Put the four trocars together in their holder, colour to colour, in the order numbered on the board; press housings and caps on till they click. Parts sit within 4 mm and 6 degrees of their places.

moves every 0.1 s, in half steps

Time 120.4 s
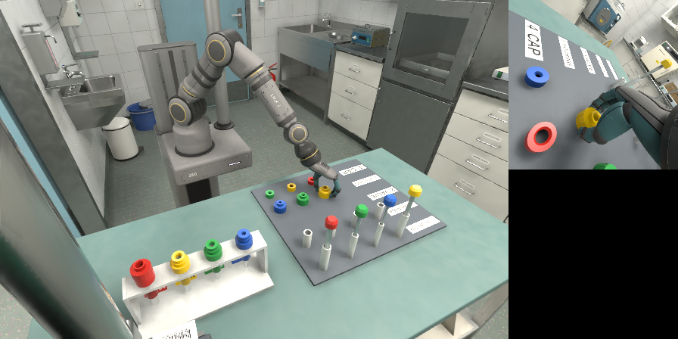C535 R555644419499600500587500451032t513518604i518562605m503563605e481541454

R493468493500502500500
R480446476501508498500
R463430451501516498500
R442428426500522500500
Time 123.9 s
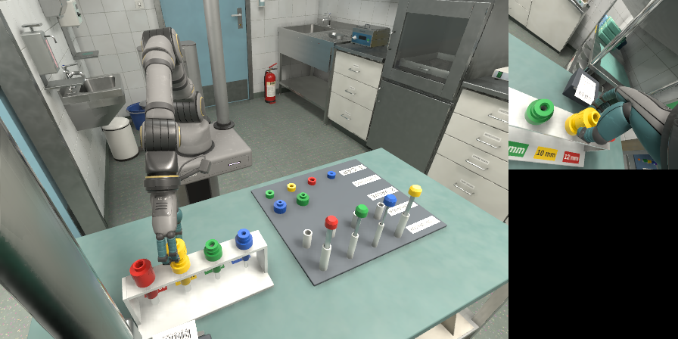C535 R461608337500600500502500400032t514517604i518562605m504562605e444537437

Rt499509499
hold
hold
hold
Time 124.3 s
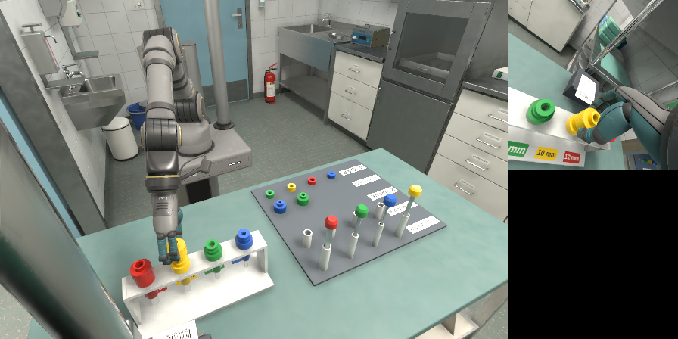C535 R461608337500600500502500400032t513517605i518561605m504562605e444537437

R500502497
R499506494
R499516494
R501522496
R501526498t501510498i499495499
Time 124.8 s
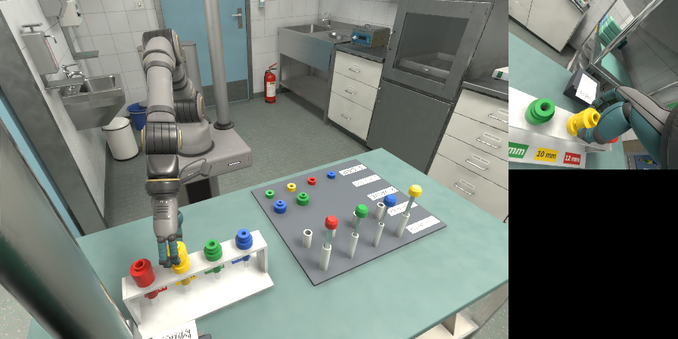C535 R461610337500600500502500400032t513517605i518561605m504562605e444537436

R500524500
hold
hold
R500502500
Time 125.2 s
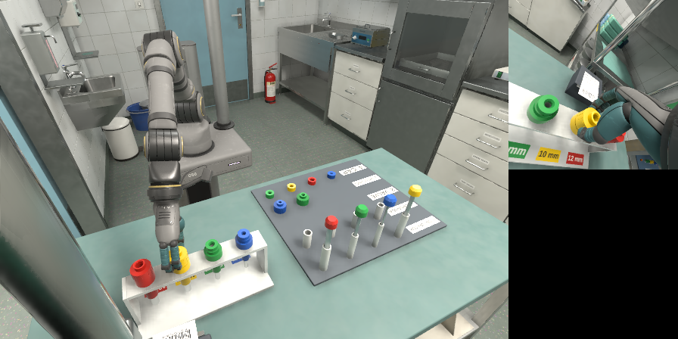C535 R461613337500600500502500400032t513517604i517562605m504562605e444538435

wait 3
R498500499t501507499i500495499m500497499
R498498499t500502500i500498500m500499500
R498496499t500499500i500501500m500501500
R500492500t500499500m500502500
R500478500500500497500t500498500i500502500m500502500
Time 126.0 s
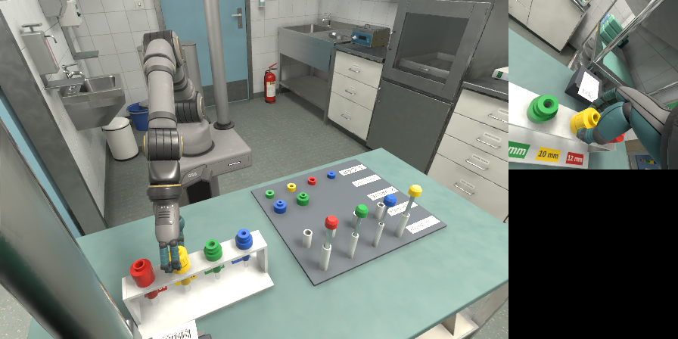C535 R461612337500600500502500400036t513516605i517563605m504564605e444538435

R499462502501500496500t500498500i500503500m500503500
R498454513t500497500i500504500m500503500
R498458526501500496500t500497500i500503500
R500474537500500493500i500501500
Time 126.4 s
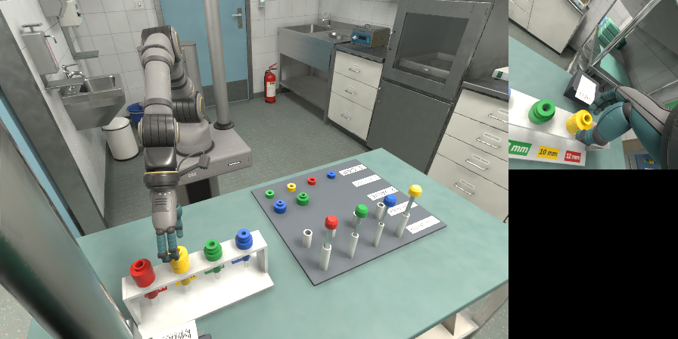C535 R461606339503600500502500400042t513513605i518567605m503567605e443536438

R498490538
R498500526501500496500
R499502514
hold
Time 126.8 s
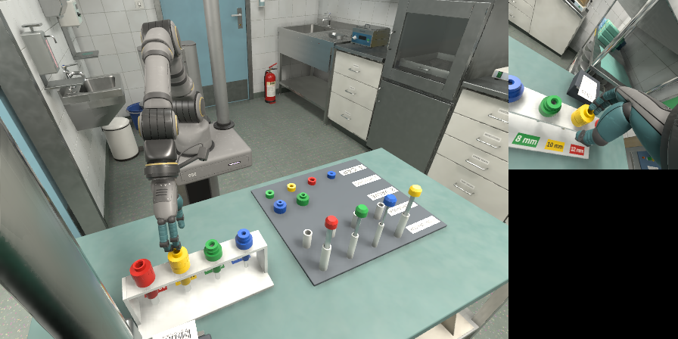C535 R461605344505600500502500400043t513512605i518567605m503567605e442533443

R500500500
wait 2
R500504500
R500510500
R500520500
R498528499
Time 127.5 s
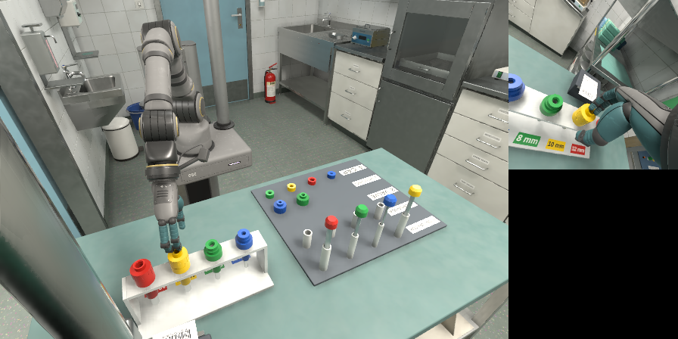C535 R461606343505600500502500400042t513512605i518567605m503566605e442533442

R500534500
R500540500
R500540500m500502501
Rm500502502
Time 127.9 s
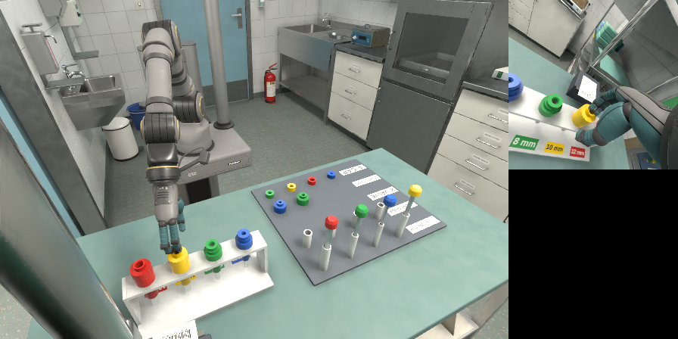C535 R461607343505600496502496400041t513512605i518566605m504565604e443533442

Rm500503503
Ri500502501
Rm500504503
Rm500505503
R500526503m500506503
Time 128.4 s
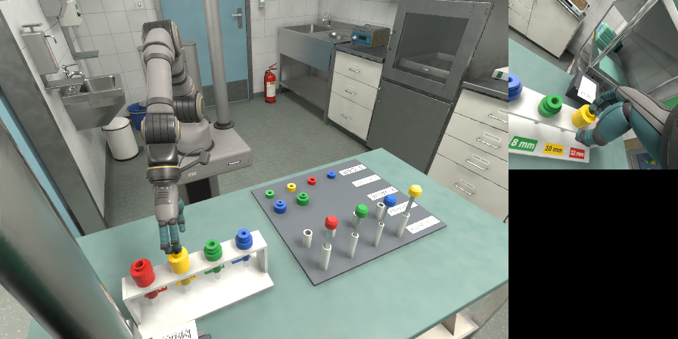C535 R461607343505600495502495400041t513512605i518566605m504565604e443533442

R500506503i500503501m500506504
R500496503m500507504
Ri501503501
Ri501500500
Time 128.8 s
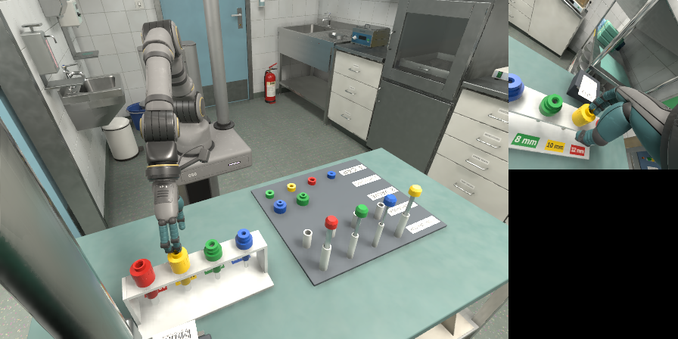C535 R461606344505600499502499400044t513512605i518569606m503568607e443533443

R500502500i500499500
hold
Rm500504500
Rt500497500i500501500m500506500
R500500497t500492500i500507500m500512499
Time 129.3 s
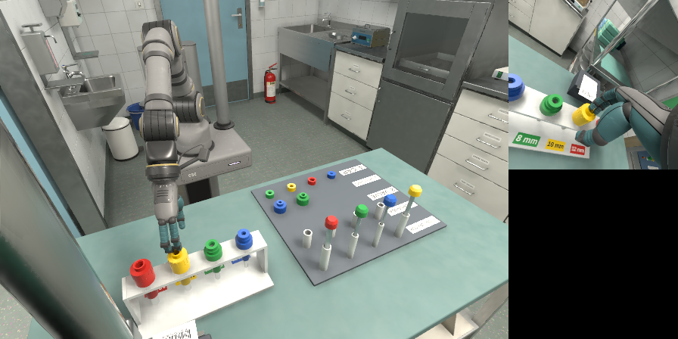C535 R461606344505600500502500400045t513511605i518568606m503569607e443533443

R500494497t500490500i500510500m500516499
R501482498i500508499m500514498
R509470501500498500500m500501499
R531462508500492500500m500495500
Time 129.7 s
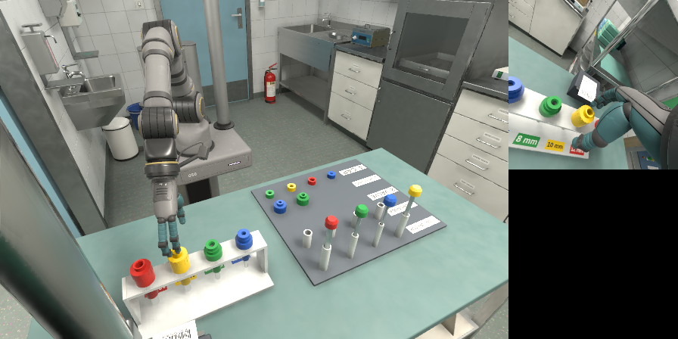C535 R461604344505600500502500400066t513502605i518577605m503584605e443533443

R558462515500486500500m500494500
R593474525500478500500
R618490531499472502500
R632508536500468503500
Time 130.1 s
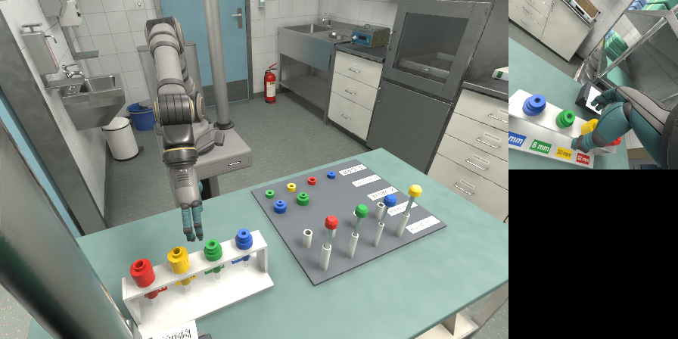C535 R474599347505600500512500401064t513501605i518578605m503578605e445532445

R634518540500466503500
R632526546500466500500
R630532552500468500500
R627534557500468500500
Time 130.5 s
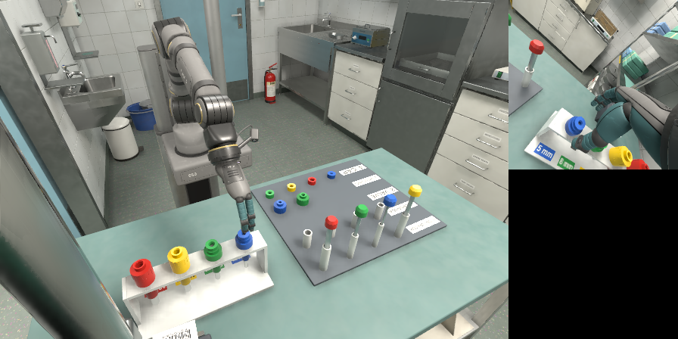C535 R496603354503600501531500405064t513501605i518578605m503578605e449533444

R625536563500468500500
R621538565500468500500
R617540570500468500500e530512489
R615542573500470500500e531514491
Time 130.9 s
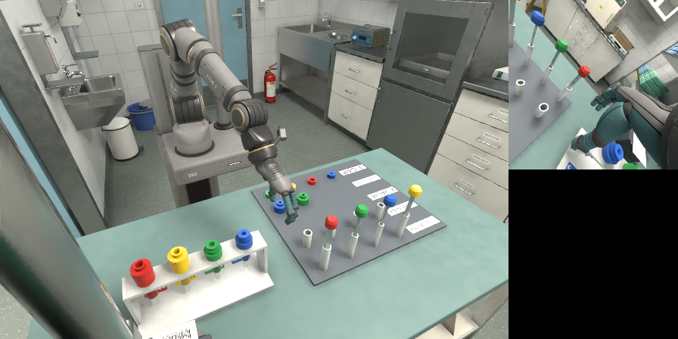C535 R517609365502600501548500412064t513501605i518578605m503578605e455534443

R613544576500470500500
R611544578500470500500
R610544580500470500500
R610542580498470499500
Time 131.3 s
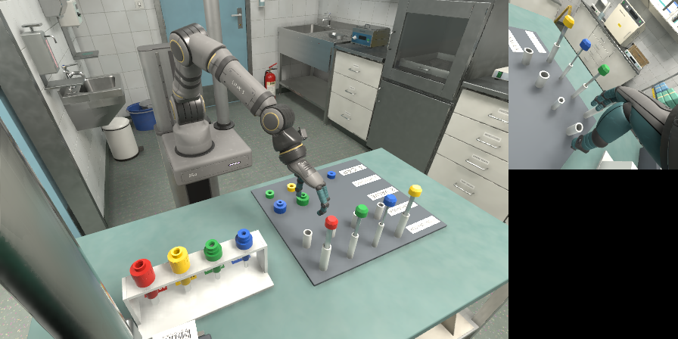C535 R536616378502600502563500422064t513501605i518578605m503578605e462537442

R609542578498470499500
R609544578497470500500
R605542573499470502500
R591536565499474502500
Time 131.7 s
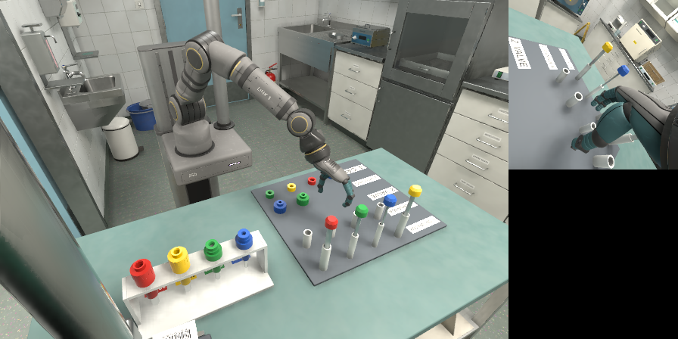C535 R554624391501600501575500434064t513501605i518578605m503578605e471542441

R571528551499480502500
R544516532498486499500
R521508515
R505502504
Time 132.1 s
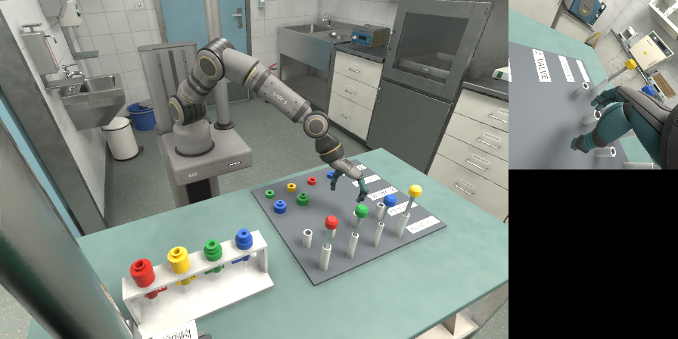C535 R564628398500600500581500442064t513501605i518578605m503578605e477546441

R498500499500500500500
hold
hold
R498498499
B497497500
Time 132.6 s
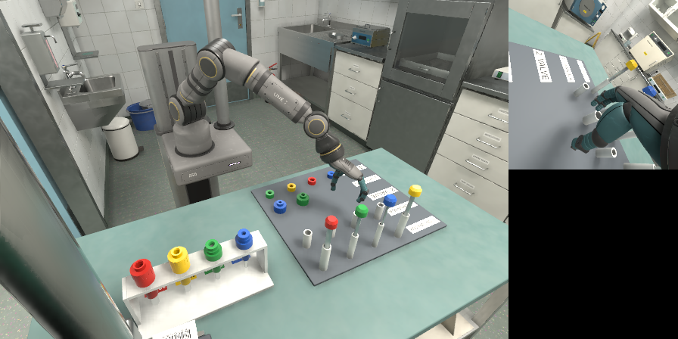C535 R564628398500600500581500442064t513501605i518578605m503578605e477546441

B488490499
B475479498
B464470498
B458465498
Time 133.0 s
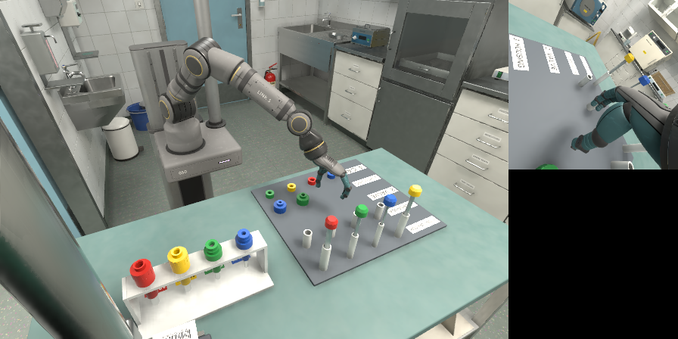C535 R551628403500600500581500441064t513501605i518578605m503578605e467546445

B459466498
B466472498
B478482498
hold
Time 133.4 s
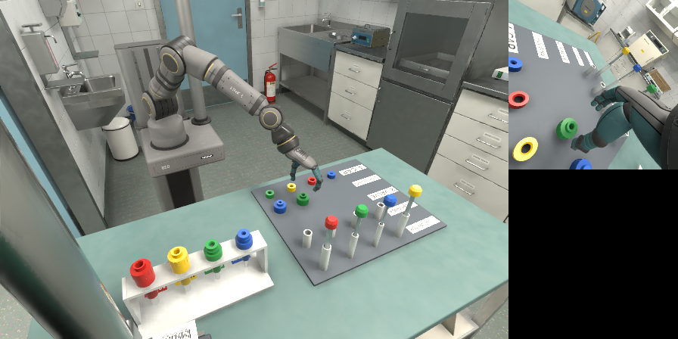C535 R536627410500600500581500441064t513501605i518578605m503578605e451546453

hold
hold
hold
hold
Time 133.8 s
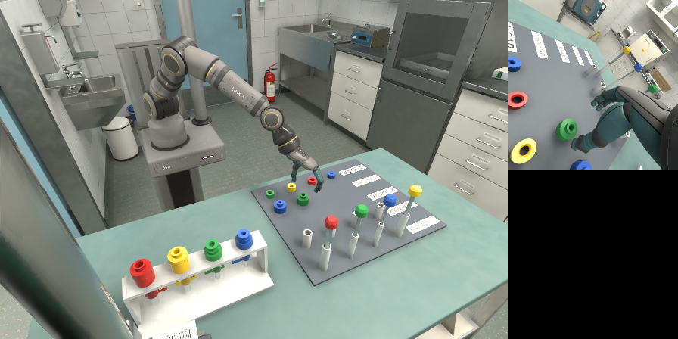C535 R537628410500600500581500441064t513501605i518578605m503578605e450546453

hold
hold
R498482503500498500500
R498470510500496500500
R494476530500492500500
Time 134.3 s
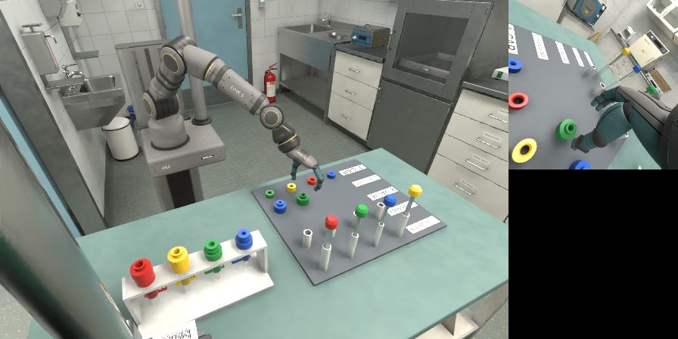C535 R537626410500600500581500441064t513501605i518578605m503578605e449545454

R493500541500488500500
R496532527
R501554496
R500560476
